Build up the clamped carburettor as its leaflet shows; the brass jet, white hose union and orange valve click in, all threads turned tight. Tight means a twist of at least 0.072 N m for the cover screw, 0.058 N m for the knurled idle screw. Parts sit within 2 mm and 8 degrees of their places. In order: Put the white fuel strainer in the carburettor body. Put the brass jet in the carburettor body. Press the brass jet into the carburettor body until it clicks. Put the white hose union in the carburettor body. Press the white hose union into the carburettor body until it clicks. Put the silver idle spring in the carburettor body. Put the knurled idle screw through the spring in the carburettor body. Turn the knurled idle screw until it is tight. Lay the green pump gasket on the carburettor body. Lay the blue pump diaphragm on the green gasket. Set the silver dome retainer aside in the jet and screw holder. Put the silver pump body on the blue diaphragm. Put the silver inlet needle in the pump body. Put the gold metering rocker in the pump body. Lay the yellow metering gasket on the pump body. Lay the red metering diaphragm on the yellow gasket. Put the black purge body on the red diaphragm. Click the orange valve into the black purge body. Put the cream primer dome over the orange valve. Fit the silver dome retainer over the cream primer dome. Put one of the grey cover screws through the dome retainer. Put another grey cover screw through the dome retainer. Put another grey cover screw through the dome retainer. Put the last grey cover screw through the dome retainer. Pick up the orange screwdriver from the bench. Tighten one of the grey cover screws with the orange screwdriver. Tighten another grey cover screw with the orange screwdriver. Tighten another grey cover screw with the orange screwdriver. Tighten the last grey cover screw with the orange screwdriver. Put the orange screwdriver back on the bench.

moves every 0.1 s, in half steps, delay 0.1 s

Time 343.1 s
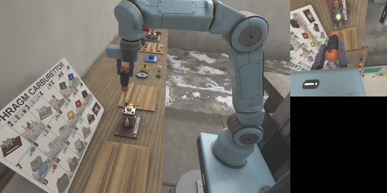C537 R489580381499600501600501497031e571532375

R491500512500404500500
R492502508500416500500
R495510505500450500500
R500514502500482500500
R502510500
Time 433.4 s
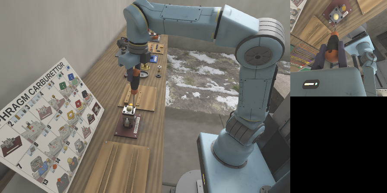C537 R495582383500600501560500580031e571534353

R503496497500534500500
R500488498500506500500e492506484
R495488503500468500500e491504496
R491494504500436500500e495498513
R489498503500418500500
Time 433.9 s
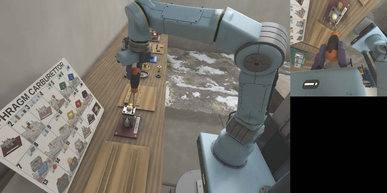C537 R496580383500600501571499571031e570535348

R487498501500406500500
R484500498500394500500
R484500496500390500500
R487500495500390500500
R488498489500392502500
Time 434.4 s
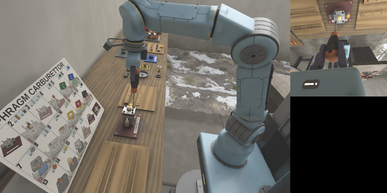C537 R492580383500600501488499599031e569534356

R491498487500390500500
R495500486502390500500
R496502484502388500500
R500500484500388500500
R501498486500390500500
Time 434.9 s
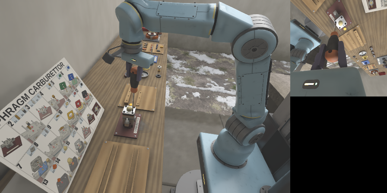C537 R490580379499600501409499540031e570533361

R506498485500390500500
R507500487502392499500
R509502490502400499500
R506508493500438500500
R505514497
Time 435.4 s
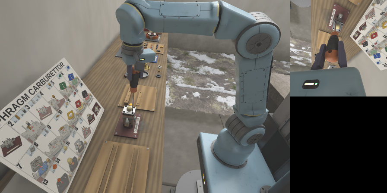C537 R491581376500600501417500445031e573531364

R500512500
hold
R498510501500500498500
hold
R500510502500504500500
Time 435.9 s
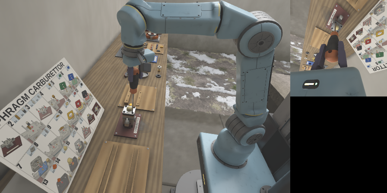C537 R492581375499600501423500436031e573531365

R498510501500522498500
R495510503500542498500
R495510505500550498500
R494508507500552500500
R494508507500552498500
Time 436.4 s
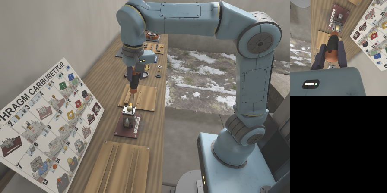C537 R491581376499600501410499456031e573531364

R494504507500550500500
R496502507500550502500
R496502507500552502500
R496502507500552500500
R498502508500550500500e495504486
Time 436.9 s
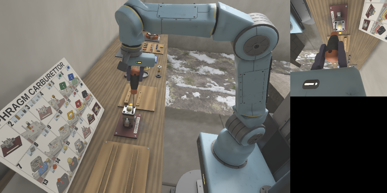C537 R490582378500600501400500501031e571532363

R498502508500550502500
R499502506502552500500
R500502508500552500500
R500502508500552502500
R502502509500552502500
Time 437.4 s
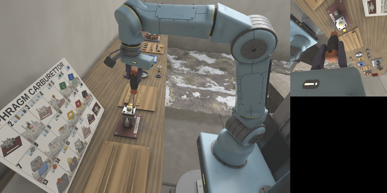C537 R490582380500600501411499546031e570533360

R500502506502548500500
R501502504502538500500
R500500500500498500500
hold
R500500500500494500500
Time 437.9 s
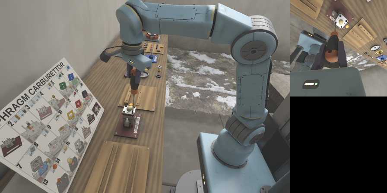C537 R490582381500600501428499569031e570533359

R500500500
hold
hold
R500500500500508500500
R501502502500520500500
R501502502500520500500
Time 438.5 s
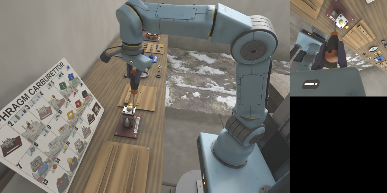C537 R490582381500600501428499569031e570533359

hold
hold
R499492498500492500500
R499482498500484500500
R500484498500488500500
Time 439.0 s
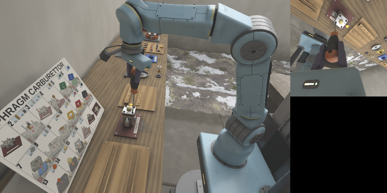C537 R490581381500600501431499572031e570533359

R500494500
hold
hold
R500482500
R500466500
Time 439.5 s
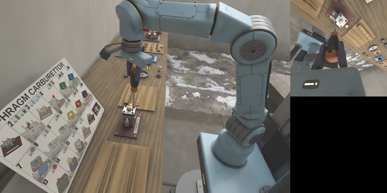C537 R490579381500600501428499570031e569533359

R500462502500494500500
R496466507498488500500
R492478515496476501500
R491492520493464502500
R487504526491452502500
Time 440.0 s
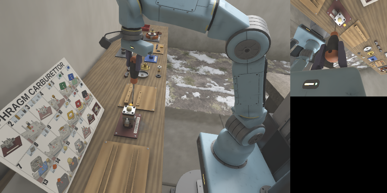C537 R489571383499600499419500559031e568534362

R486512530492446500500
R484516531490444500500
R486518532490444500500
R486520533490442498500
R486520532491444496500
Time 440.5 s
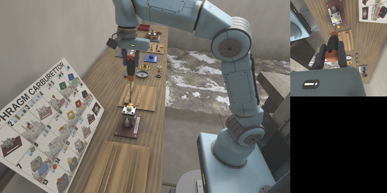C537 R486574390502600491402504518031e561537369

R486520532491444496500
R488518532493444496500
R488518532493442494500
R488520532493442494500
R487522534494442492500
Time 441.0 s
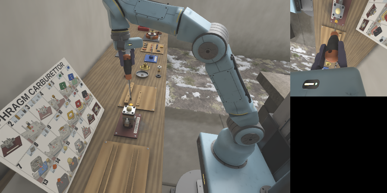C537 R482580400515598487409508460031e551544378

R487520534494442490500
R485520535494442490500
R487518536496444491500
R489518534498444491500
R487520536499442489500
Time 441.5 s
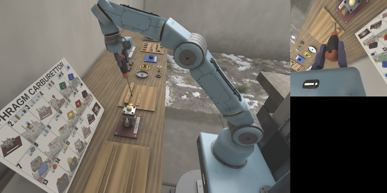C537 R478586409529595494443512419031e540555387

R486520538499442489500
R486520538500442490500e466540496
R486518538502442490500e469536490
R483518535502442490500e476530496
R484518539503442488500e487522501
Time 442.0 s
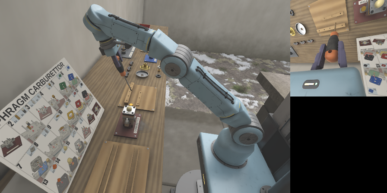C537 R475590418537592510488515402031e531566389

R485518537504444491500e496506499
R485518537506444491500e507492498
R485518537506442491500e513482497
R483518537508442494500e517474496
R481518536508444494500e523474499
